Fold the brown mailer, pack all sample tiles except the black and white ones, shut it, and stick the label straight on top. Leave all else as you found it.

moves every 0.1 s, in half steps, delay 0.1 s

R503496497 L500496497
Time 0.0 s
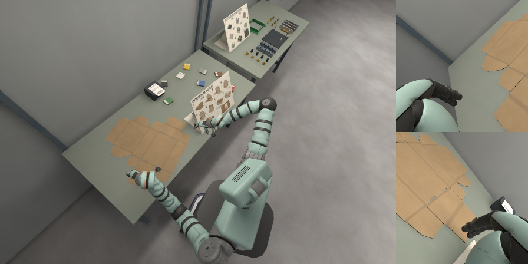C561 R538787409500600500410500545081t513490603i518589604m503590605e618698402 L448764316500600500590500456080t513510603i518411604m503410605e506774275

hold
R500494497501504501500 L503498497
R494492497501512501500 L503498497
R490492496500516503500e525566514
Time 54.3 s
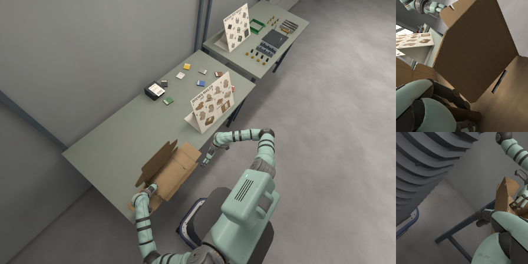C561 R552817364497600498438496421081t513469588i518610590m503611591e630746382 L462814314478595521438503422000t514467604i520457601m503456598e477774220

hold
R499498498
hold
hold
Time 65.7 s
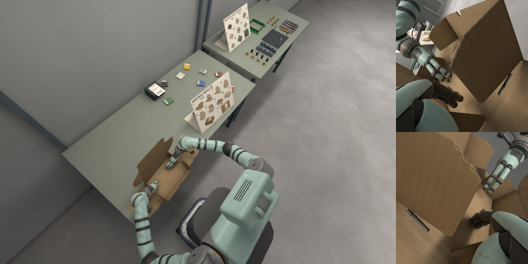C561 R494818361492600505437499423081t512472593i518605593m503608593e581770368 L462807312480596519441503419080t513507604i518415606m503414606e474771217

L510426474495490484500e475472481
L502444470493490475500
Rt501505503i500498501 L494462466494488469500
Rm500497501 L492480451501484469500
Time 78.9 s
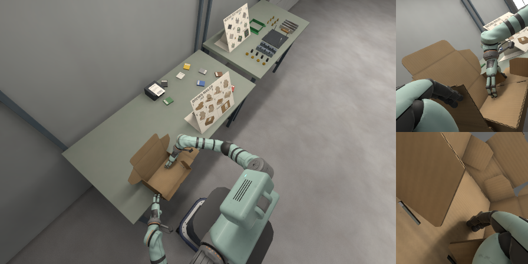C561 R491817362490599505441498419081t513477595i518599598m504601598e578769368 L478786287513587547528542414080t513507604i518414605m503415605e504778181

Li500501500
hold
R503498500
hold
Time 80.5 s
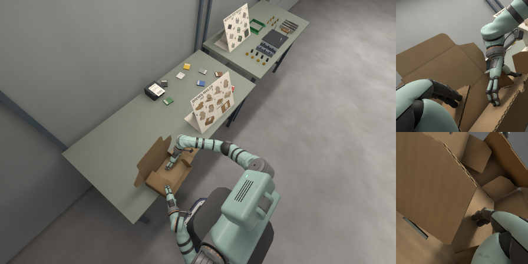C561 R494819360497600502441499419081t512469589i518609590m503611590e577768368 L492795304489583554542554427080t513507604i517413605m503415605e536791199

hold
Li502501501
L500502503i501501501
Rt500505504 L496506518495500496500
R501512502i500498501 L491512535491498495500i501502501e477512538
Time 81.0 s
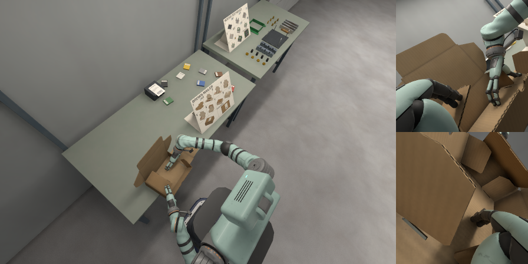C561 R494819360497600502441499419081t512471590i518608591m503611590e577768368 L492796304489583554542553427080t513507604i518413605m503415605e536792201

Rt501504503 L485512537491498495500e456510532
R503514500t501503503 L478510527492502496500e442504520
Rm501498502 L473510521492504496500t500499500i500501500e441500515
L474508518492504496500i499501500
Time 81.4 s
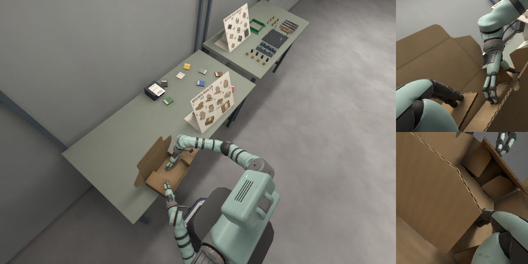C561 R494819360497600501441499419081t512470590i518608591m502611590e577768368 L488798310492587549544547424080t513508604i519415606m504414605e525793206

L479514512491502495500
Ri500499501 L486520505488500494500t499498501i499499500
R503514500499500496500 L490524497489492496500
Rt501504503 L488524491489484499500t498497501m499502500e519504508
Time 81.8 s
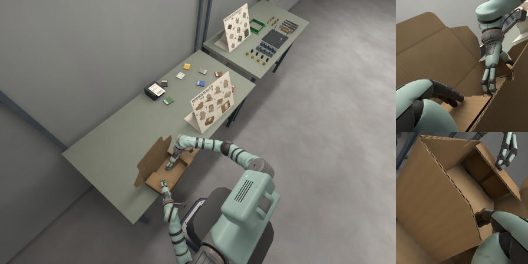C561 R494819360497600501441499419081t512470590i517608591m503611590e577768368 L485802312495590542545540420080t514508604i518414605m504413605e522793210

L490522490486484501500e505502506
L490524490483486501500t498498500e491500505
R501514502 L491516495487492500500t498498500e490500503
Rt501503503 L493506498m498504501
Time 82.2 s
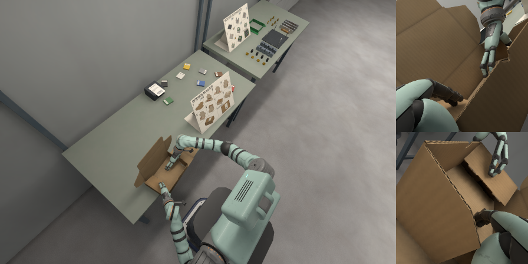C561 R494819360497600501441499419081t511470590i517609591m502611590e577768368 L483807310491594532554532422080t513506605i518414605m505413605e522793211

hold
Lt498499500m498503501
Lm498503501
hold
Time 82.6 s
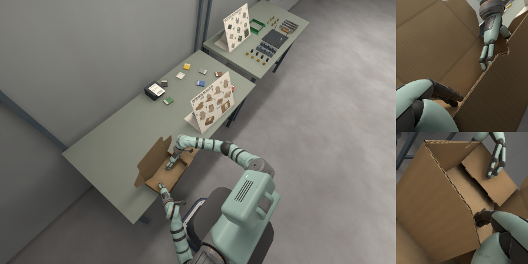C561 R494819360497600501441499419081t512470590i517609591m502611590e577768368 L482808309491595531554531422079t513506604i518414605m504414605e521793211

Lt498499500
Lm498502500
L499500496496506498500t498499499
L502500486489518499500t499499499
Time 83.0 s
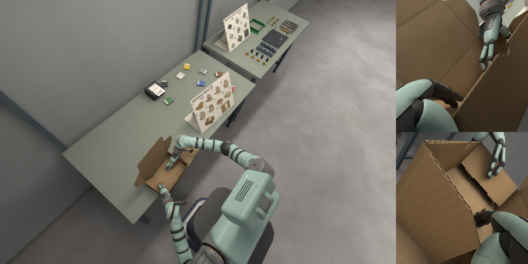C561 R494819360497600501441499419081t512470590i517609591m502611590e577768368 L482808309491595531554531421079t512506604i518414605m503414605e520793210

L504502482484526499500
L504502482483528498500t501501501
L501502484482530499500m499505501
L495502491483532501500t501501501
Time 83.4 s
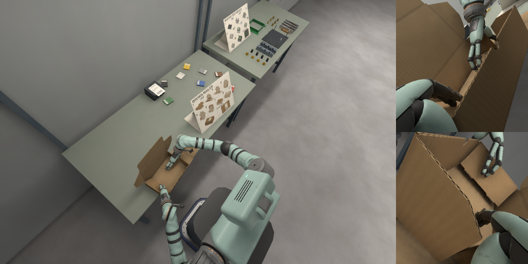C561 R494819360497600501441499419081t512470590i517609591m503611590e577768368 L483808305496598521537521410080t512507604i518414605m502412605e508790207

L492500496486532501500m500506501
L490500497486530501500
L489502499486530501500
L485504504489532499500
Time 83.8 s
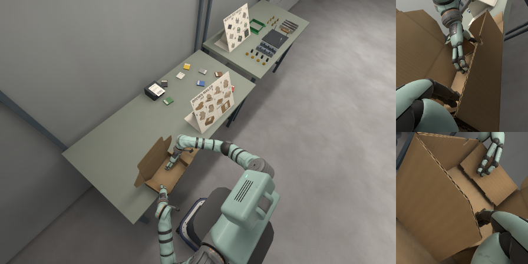C561 R494819360497600501441499419081t512470590i517609591m503611590e577768368 L482809304498599511515511402080t512507604i518414605m502414605e495785207

L482502506490534497500m501504500
L481502508492534499500
L481502508493534501500m500502500
L479504509494532502500
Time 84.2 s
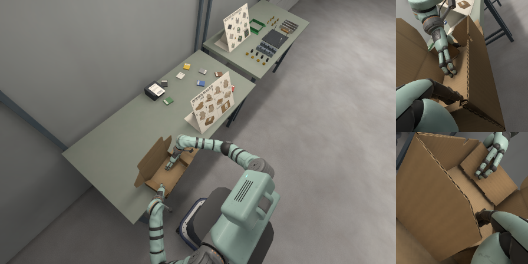C561 R494819360497600501441499419081t512470590i517609591m503611590e577768368 L478810305500600504489504401078t513507604i518414605m504417605e484778211

L479504512496532505500m499500500
L480504513499534508500
L478504514499532508500m499500500
Rt501503502 L478504514499532508500m499500500
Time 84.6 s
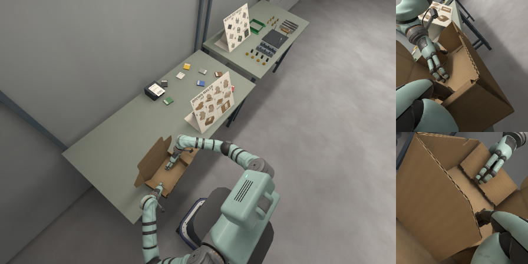C561 R494819360497600501441499419081t512470590i517609591m503611590e577768368 L473811308496600502464500407079t513507604i518414605m503416605e477774216

L483504511499524508500
Lm500500501
L498498501500502500500
hold
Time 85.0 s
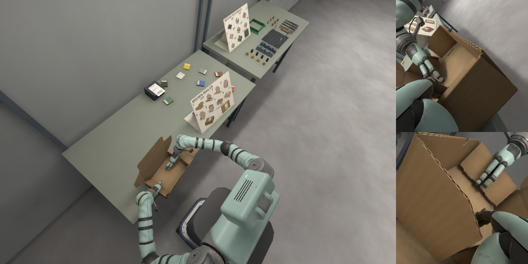C561 R494819360497600501441499419081t512470590i518609591m503611590e577769368 L471812310492600503452498412080t513507604i518414605m503415605e476772219

Lm501501500
Lt502492500i500499499m500499499
Lt503483502
Lt503470502
Lt503469498m500509500
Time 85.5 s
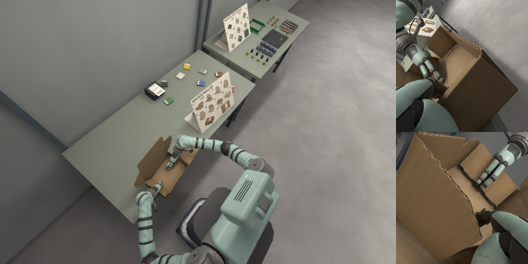C561 R494819360497600501441499419081t512470590i518609591m503611590e577769368 L470812310492600503451499413069t515496606i518414605m503413605e476772219

Lt504467493m500516501
Lt504469489i500496499m500512502
Lt504471485i501504501m500516499
Lt503472484i501517503m500516498
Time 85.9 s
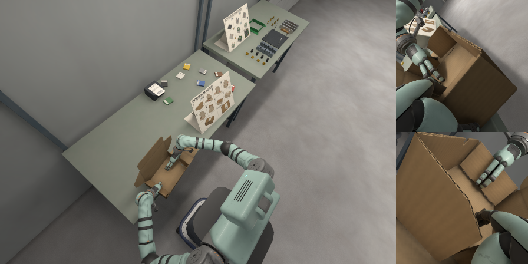C561 R494819360497600501441499419081t512470590i518608591m503611590e577769368 L470812309492600503451498413036t518468604i518414605m503423606e476772218

Lt502473482i502517503m501516497
Lt501473481i502517501m501516496
Lt500473481i502517500m501516496
Li502518500m500515496
